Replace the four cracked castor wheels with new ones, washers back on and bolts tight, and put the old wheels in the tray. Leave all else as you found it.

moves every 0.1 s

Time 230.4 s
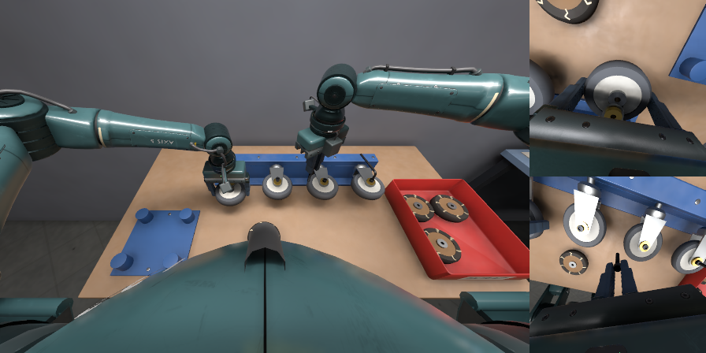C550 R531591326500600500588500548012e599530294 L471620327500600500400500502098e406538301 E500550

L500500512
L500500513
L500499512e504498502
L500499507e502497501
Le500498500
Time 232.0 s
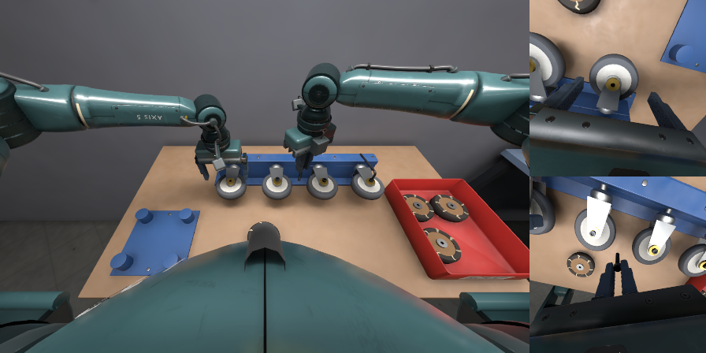C550 R521591327500600500588500548012e593530297 L468605332500600500400500501109e404531300 E500550

R444500506 L460477496
R444500506 L451487495e463493473
R444499506 L449491495e465495471
R445501506 L449492495500501500500e466497468
R445503506 L449492494
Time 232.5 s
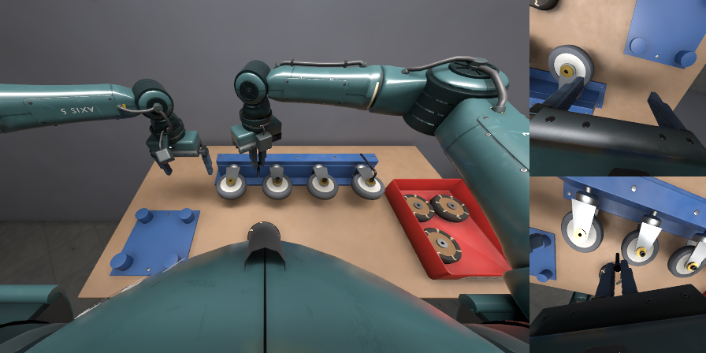C550 R491591331500600499588500548012e565531307 L441597329500600500400500501109e386527285 E500550

R446506506 L449492494500500500500
R446508506e443505498 L449492495
R458508505e457503495 L448491495
R480504503 L448491495
L461494496
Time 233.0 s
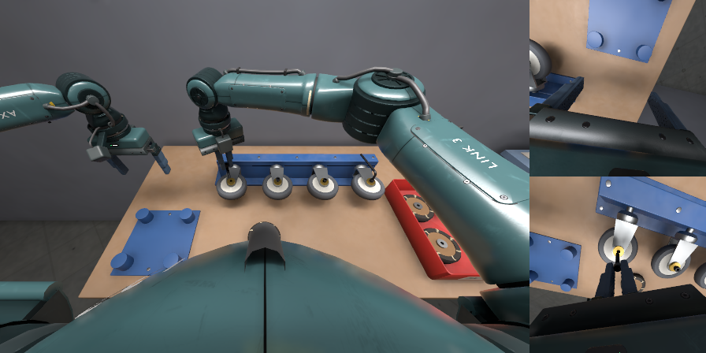C550 R471594333500600500588500548012e541534306 L414593327501600500400501501109e372529267 E500550

L483497499
hold
L500500500
hold
R501503500
R501510500
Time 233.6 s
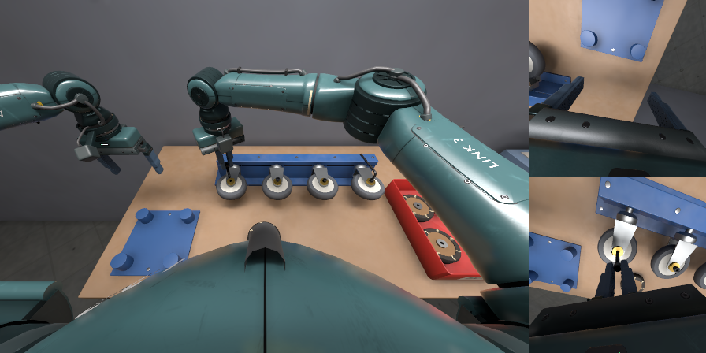C550 R471595333500600500588500548012e541534306 L411593327500600500400500501109e370530264 E500550

R501513500
R500510500
R500507500
R500506500
R500506500
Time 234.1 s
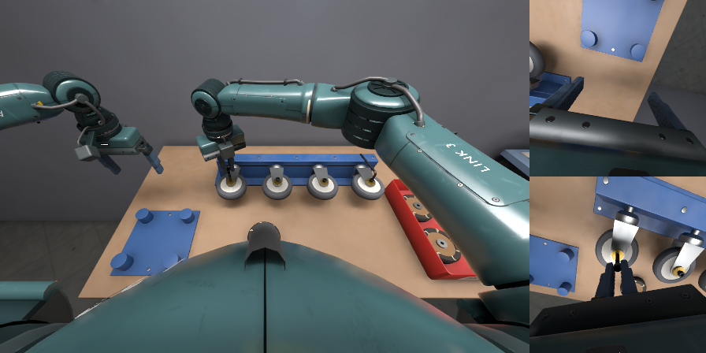C550 R471600333500600500588500548012e541537306 L411593327500600500400500501109e370530264 E500550

R500506500
R500505500
hold
hold
hold
